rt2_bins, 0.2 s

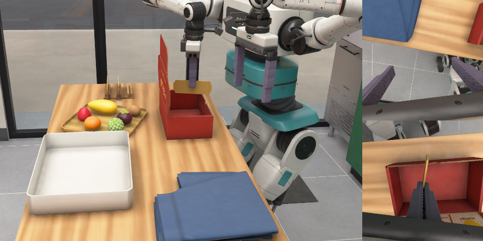R 326 -10 138, -1 -1 -100, 52 86 -1, 2. L 339 365 249, 0 0 -100, 0 -100 0, 128. Base. Camera 1058 1345 691, -41 -81 -41, -90 44 3

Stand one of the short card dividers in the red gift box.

0 135 147 127 128 129 145 255 128 128 128 128 128 128 0 128 128 128
